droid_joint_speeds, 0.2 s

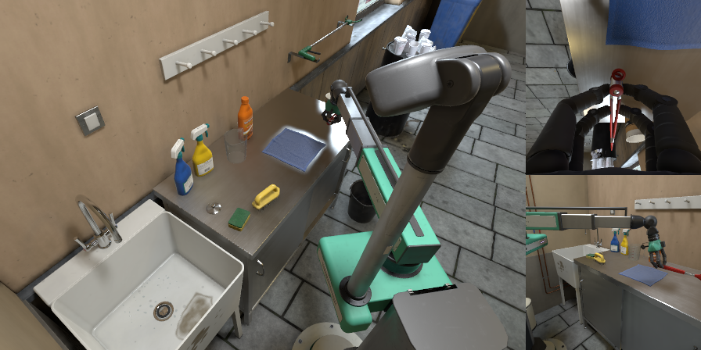R joints 5 159 173 -7 -73 -55, 930 -105 499, 29 -15 -95, 61 79 7, 9, tips 18 -9 144, 18 16 143, -18 13 144, -18 -11 144. Torso joints 952. Camera -379 512 1472, 69 -13 -71, -16 -99 3

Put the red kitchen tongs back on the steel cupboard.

[0.17, 0.069, 0.068, -0.06, -0.08, -0.21, 1.00, 0.000, 0.000, 0.000, 0.000, 0.000, 0.000, 0.000, 0.000, 0.000, 0.000, 0.000, 0.000, 0.000]
